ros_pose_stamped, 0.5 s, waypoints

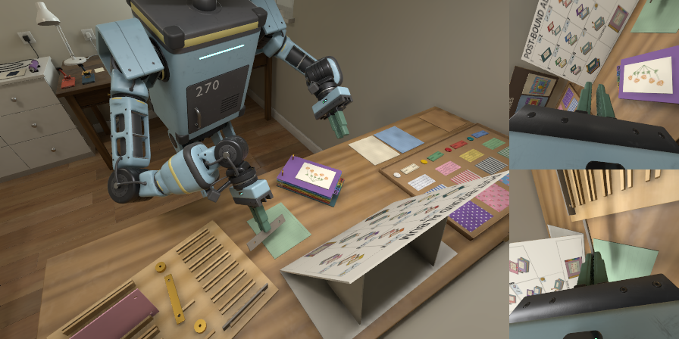R 554 -214 75, 60 -6 -80, -80 -5 -60, 3. L 531 126 183, 76 -37 -54, -62 -13 -78, 10. Base. Camera 803 -449 600, -55 47 -69, 67 74 -3
right_pose: {position: {x: 0.5539, y: -0.2140, z: 0.0754}, orientation: {x: -0.681, y: 0.660, z: -0.250, w: 0.195}}
right_gripper: {position: 0.0029}
left_pose: {position: {x: 0.5310, y: 0.1264, z: 0.1834}, orientation: {x: -0.605, y: 0.636, z: -0.448, w: 0.169}}
left_gripper: {position: 0.0105}
base: {forward: 0.0000, left: 0.0000, turn_left: 0.000}

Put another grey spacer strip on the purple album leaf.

right_pose: {position: {x: 0.4692, y: -0.0707, z: 0.0911}, orientation: {x: -0.614, y: 0.537, z: -0.385, w: 0.431}}
right_gripper: {position: 0.0004}
left_pose: {position: {x: 0.5311, y: 0.1265, z: 0.1834}, orientation: {x: -0.605, y: 0.636, z: -0.448, w: 0.170}}
